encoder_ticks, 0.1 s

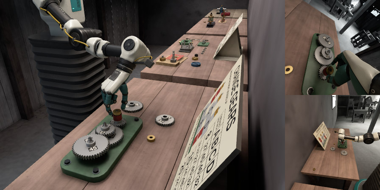R joints 50 14 39 -27 -100 104, 531 -472 955, 0 1 -100, -46 -89 -1, 24, tips 15 20 124, 15 74 126, 6 43 74, -10 41 66, -22 39 59. Torso joints 438. Base. Camera 890 -1098 1354, -34 83 -44, 93 37 -3
2618,2205,2494,1745,912,3229,24,15,20,124,15,74,126,6,43,74,-10,41,66,-22,39,59,438,0,0,2048

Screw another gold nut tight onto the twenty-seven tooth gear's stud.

2568,2210,2599,1745,916,3128,24,15,20,124,15,74,126,6,44,74,-10,41,65,-21,39,59,438,0,0,2048
